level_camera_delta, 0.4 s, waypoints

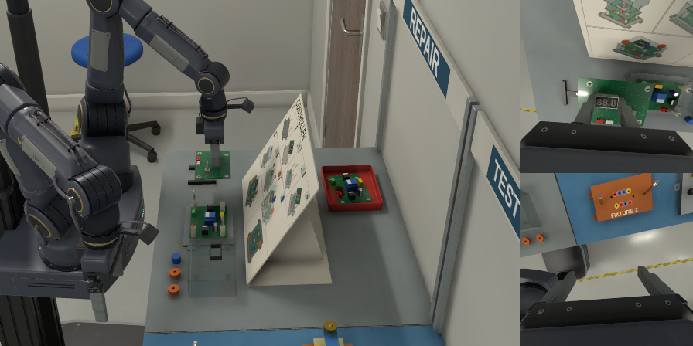R -270 936 1019, 0 100 0, -7 0 -100, 110. L -112 1040 1636, 0 100 1, 5 1 -100, 39. Base. Camera 2002, 0 55 83, 100 0 0

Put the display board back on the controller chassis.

R500500500500500500500 L495505388499500500489 B500500500
